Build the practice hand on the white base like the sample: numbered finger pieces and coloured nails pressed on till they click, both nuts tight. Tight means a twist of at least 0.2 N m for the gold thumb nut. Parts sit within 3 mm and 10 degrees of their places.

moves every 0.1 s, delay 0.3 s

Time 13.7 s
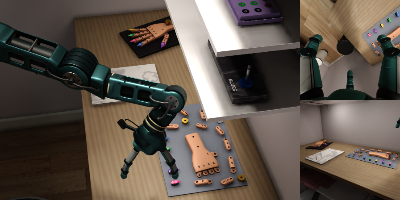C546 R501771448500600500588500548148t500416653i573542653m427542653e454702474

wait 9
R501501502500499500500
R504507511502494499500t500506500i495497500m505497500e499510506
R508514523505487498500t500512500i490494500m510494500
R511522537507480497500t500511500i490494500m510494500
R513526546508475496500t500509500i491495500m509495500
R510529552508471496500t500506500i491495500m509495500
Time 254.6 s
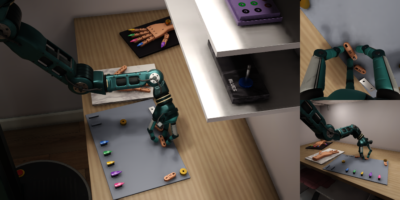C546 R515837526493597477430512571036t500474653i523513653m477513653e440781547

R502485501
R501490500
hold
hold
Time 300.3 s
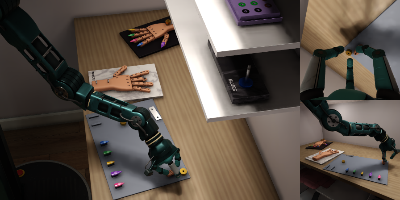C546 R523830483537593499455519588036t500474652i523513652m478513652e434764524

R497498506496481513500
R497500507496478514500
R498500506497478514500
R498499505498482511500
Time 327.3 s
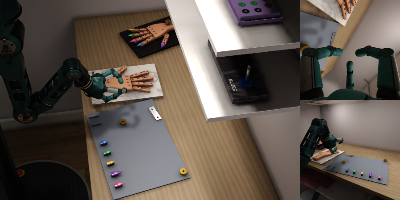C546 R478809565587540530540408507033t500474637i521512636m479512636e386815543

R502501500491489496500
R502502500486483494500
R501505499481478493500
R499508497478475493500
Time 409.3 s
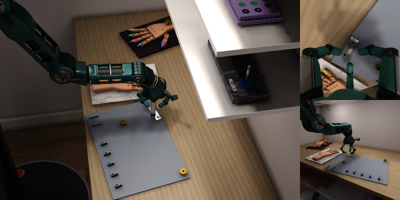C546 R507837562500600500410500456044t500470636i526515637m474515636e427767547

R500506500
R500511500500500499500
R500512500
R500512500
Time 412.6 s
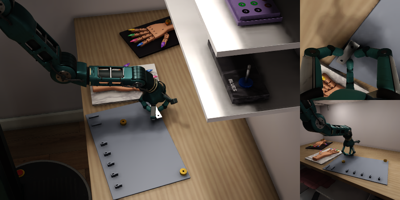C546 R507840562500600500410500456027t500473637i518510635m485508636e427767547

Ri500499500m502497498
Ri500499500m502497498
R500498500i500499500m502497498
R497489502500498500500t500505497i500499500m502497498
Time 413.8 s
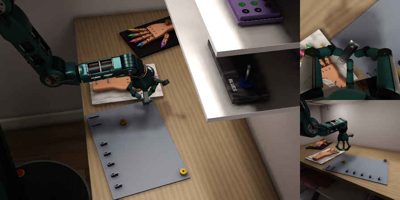C546 R492828572501600502434502425027t500473637i518510636m485508636e413773548

R454501529503466500500i500499500m501496498
R455500528502467500500i500498500m502496498
R459500526502470499500i500498500m502496499
R468501521502477499500i500498500m501496499
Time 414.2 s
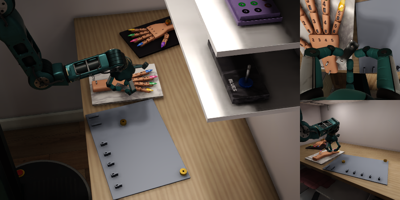C546 R472828585501600505479505402027t500473637i518511636m485509636e403775548

R478502514502484500500i500498500m501497499
R490503507501492501500i500498499m501497498
R496505502i500498499m501497498
R500504501i500498499m501497498
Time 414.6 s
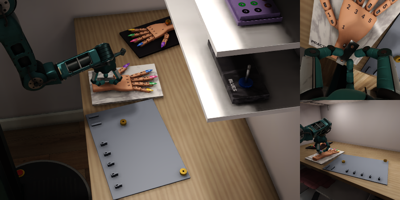C546 R456828595500600507518507402027t500473637i518511636m485509636e398776548

Ri500498500m501497499
Ri500498500m501497499
Ri500498500m501497499
Ri500498500m501497499
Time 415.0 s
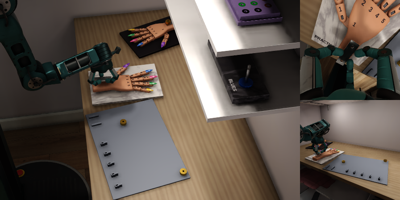C546 R454830596499600508523508403027t500473637i518511636m485509636e398776548

Ri500498500m501497499
Ri500498500m501497499
Ri500498499m502497498
Ri500498499m502497499
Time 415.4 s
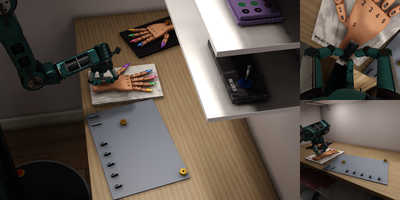C546 R454830596499600508523508403027t500473637i518511636m485509636e398776548

R500500500501500499500i500498499m501497499
R500500500501500498500i500498500m501497499
R499500499501500498500i500498499m501497498
R499500499501500498500i500498499m501497498
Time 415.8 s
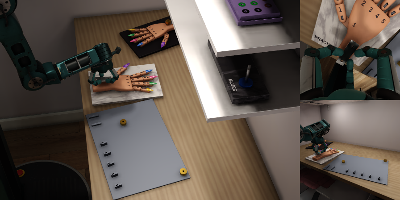C546 R454829596499600508523508403027t500473637i518511636m485509636e398776548

R500500500501500498500i500498499m501497498
R500499500501500497500i500498499m501497499
Ri500498499m501497499
R500500500500500498500i500498499m501497499
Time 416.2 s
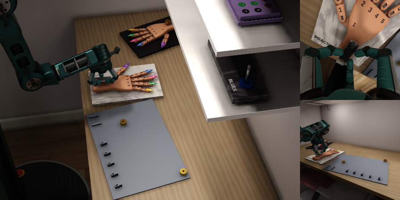C546 R454830596502600509523509403027t500473637i518511636m485509636e396776547

Ri500498500m501497499
Ri500498500m501497499
R500500500i500498500m501497499
Ri500498499m501497499
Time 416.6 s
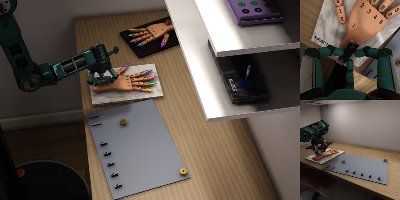C546 R454829596506599510523508403027t500473637i518511636m485509636e395776547

Ri500498499m501497499
Ri500498499m501497499
Ri500498499m501497499
Ri500498500m501497499
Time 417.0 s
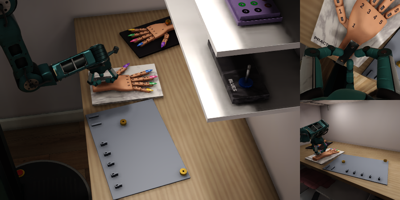C546 R454829596506599510523508403027t500473637i518511636m485509636e395776547

Ri500498500m501497499
Ri500498500m501497499
R500500500499500499500i500498499m501497499
R499500501498499499500i500498499m501497499
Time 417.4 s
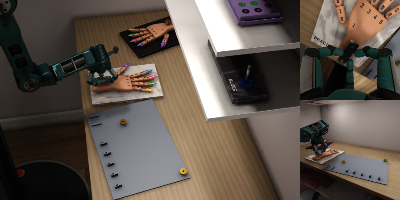C546 R454829596506599510523508403027t500473637i518511636m485509636e395776547

Ri500498499m501497499
R500502501499499500500i500498499m501497499
R500505500i500498500m501497499
R500507500i500498500m501497499
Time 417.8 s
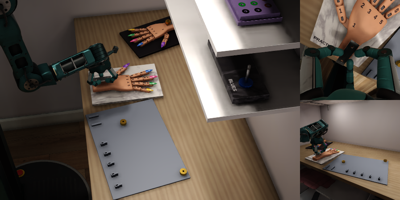C546 R454829596507599508524506403027t500473637i518511636m485509636e395776547

R500507500i500498500m501497499
R500507500i500498499m501497499
R500506500i500498499m501497499
R500504500i500498499m501497499
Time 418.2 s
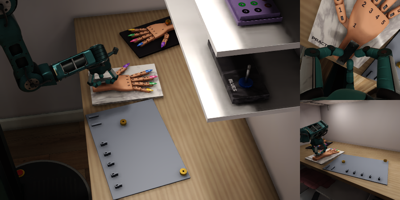C546 R454832597506600508525506403027t500473637i518511636m485509636e395776547

Ri500498500m501497499
Ri500498501m502497499
Ri501498501m502497499
Ri500498500m502497498
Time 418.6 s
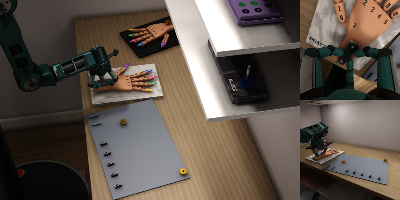C546 R454834597507599508524506403027t500473637i518511635m485509636e395776547

Ri500498499m502497498
Rt500504498i500498500m501498499
Rt500501499i500499500m500499500
Rt500499500i501500500m499500500
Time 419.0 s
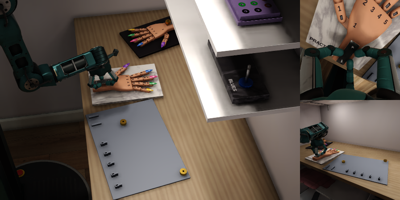C546 R454834597507599508524506403027t500473637i518511636m485509636e395776547

Rt500498500i501501500m499501500
Rt500498500i502501500m498501500
Rt500497500i504502500m496502500
Rt500497500i505503500m491505500
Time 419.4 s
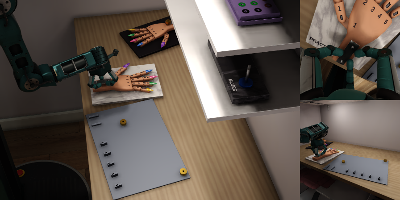C546 R454834597506599508525506403028t500472637i519511636m485509636e395776547

Rt500500499
R500499500t500501500
R500494500t500502500
R500489500
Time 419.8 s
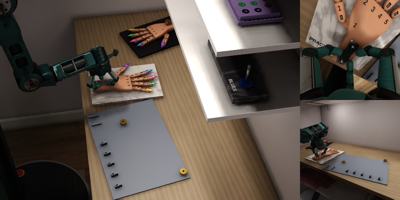C546 R454834597506599508525506403037t500469637i523513636m479512636e395776547

R500486500
R500486500
R500483500
R501480498
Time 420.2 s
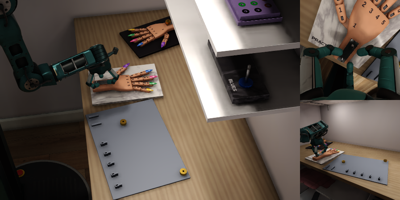C546 R454830597506599508525506403040t500471637i524514636m475514637e395776547

R507484486
R513490474
R514495472
R511498478
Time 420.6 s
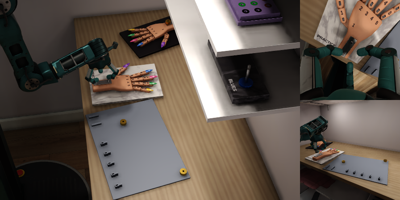C546 R455823596507599508525506403040t500471637i524514636m475514637e395776547

R506500488
hold
R500500500
hold
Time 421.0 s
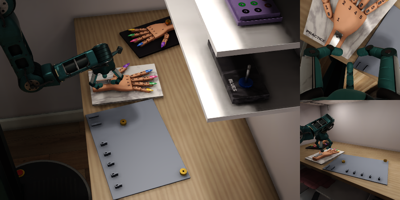C546 R460821585506599508524506403040t500471637i524514636m475514637e397776546

Ri501500501
Rt500494506i506503506m495503506
Rt500479514i521512515m480512515
Rt500463516i533519516m467519516
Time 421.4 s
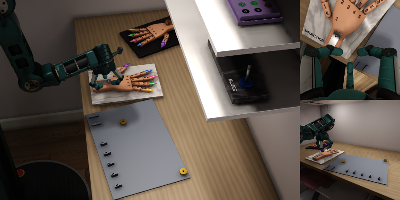C546 R460821585506599508525506403040t500471637i524514636m475514637e397776546

Rt500455510i538522510m462522510
Rt500465502i531518502m469518502
Rt500480499
Rt500492498
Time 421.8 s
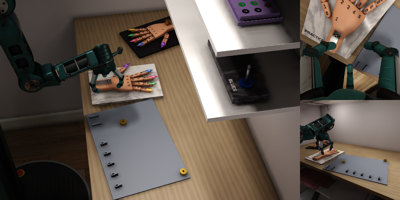C546 R460821585506599508525506403112t500436654i555532654m445532654e397776546

hold
hold
hold
R500495500e500495500
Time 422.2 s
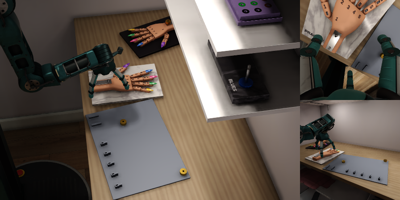C546 R460821585506599508525506403148t500416652i573542653m427542653e397776546

R500487500e500487500
R500479500e501481500
R500475500e501479500
R500475500e501479500
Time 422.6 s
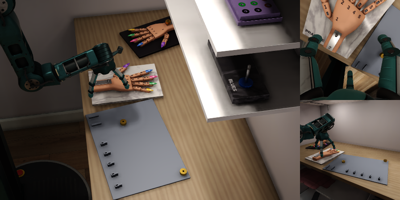C546 R460818585506599508525506403148t500415652i573542652m426542653e397774546

R500479500e501479500
R500481500e500479500
R500482500e500479500
R500487500e499481500
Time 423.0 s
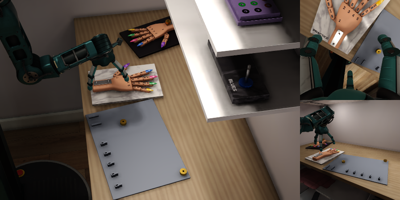C546 R460808585506599508525506403148t500415652i573542652m426542653e398765546

hold
hold
hold
hold
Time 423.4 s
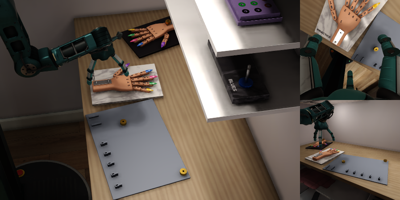C546 R460802585506599508524506403148t500415652i573542652m426542653e398758546

hold
R501499497500502500500t500505500i496498500m504498500
R503499494500504501500t500511500i492495500m509495500
R504500492500505501500t500513500i490494500m510494500
R505500490500506501500t500510500i490494499m509495499
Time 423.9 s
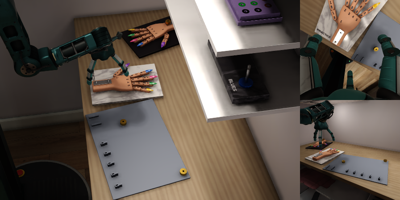C546 R460803585506599508524506403148t500415652i573542653m427542653e397758546

R506500488499507501500t500507500i491495499m509495499
R507500487499508501500t500505500i490494500m510494500
R508500485500509501500t500505500i489494500m511494500
R508500483500510502500t500505500i489493500m511494500
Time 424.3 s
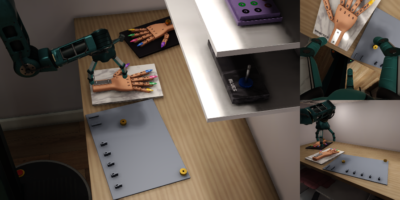C546 R462803581505600507516506401125t500430652i561535652m439535653e398757546

R509499481499511502500t500507500i489494500m510494500
R510499480498512501500t500508500i489494500m511494500
R510500481499512501500t500509500i489494500m511494500
R509500481499512502500t500509500i490494500m510494500
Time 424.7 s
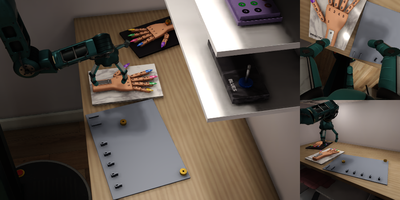C546 R465803574504600506502506400101t500436652i548528652m451528652e399757545

R509500481499512502500t500509500i490494500m510494500
R510500481499511501500t500509500i490494500m510494500
R510502481498511501500t500512500i490494500m510494500
R509505481498511501500t500512500i496498500m504498500
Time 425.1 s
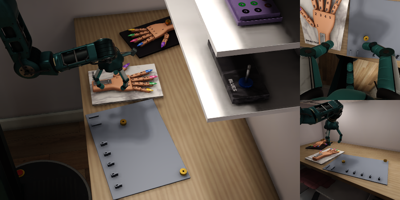C546 R469802565502600504483504402075t500447652i536521652m463521652e400757544

R508509483499510501500t500512500i496498500m504498500
R507513485499509501500t500512500m503498500
R506516488499508500500t500501499i496498499m504498499
R505518490499506500500t500504499i491495498m509495498
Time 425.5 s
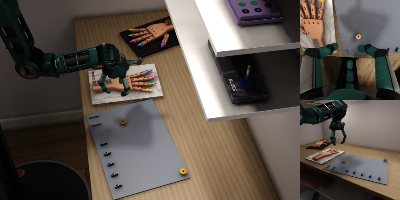C546 R473804556501600502467502406052t500461652i527516652m472516652e402757543

R504519493499504500500t500504500i499500500m501500500
R503520495499503500500t500504500i499499500m502499500
R502521496500503500500t500500501i504502501m497502501
R502521496500502500500t500499500i501501500m499501500
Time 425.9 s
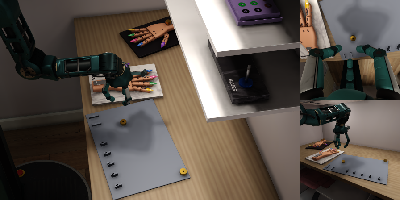C546 R475811551500600501457501410039t500468652i521512651m478513651e402757542

R502520497t500501501i502501501m498501501
R501519498500501500500t500502500
R500517499
R500514500
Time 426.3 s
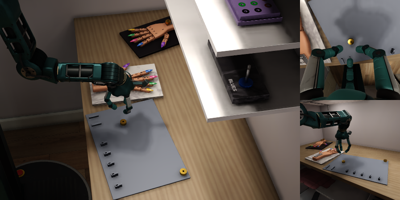C546 R476820550499600501454500411040t500470652i523513652m477513652e403757542

R500512500499501499500
R500510500
R499509500500500500500
R500507500
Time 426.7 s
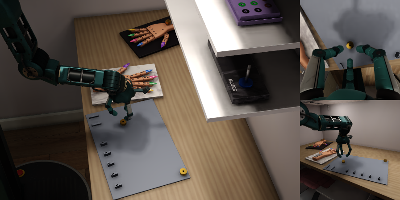C546 R477828549499600500453500412040t500472652i524514653m476514653e404756541

R501504500
R501502500
R500502500
hold
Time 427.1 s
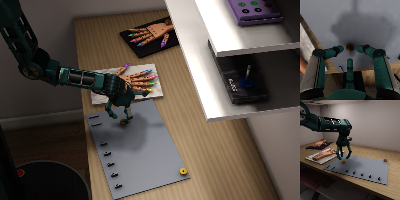C546 R476831549499600500452500412040t500472652i524514653m476514653e405756541

R500501500
R500502500
hold
hold
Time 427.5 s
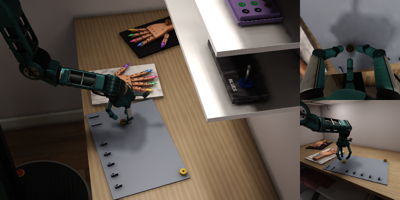C546 R476832549500600500452500412040t500472652i524514653m476514653e405756541

hold
R500505500500501500500
R500510500500502500500
R500512500
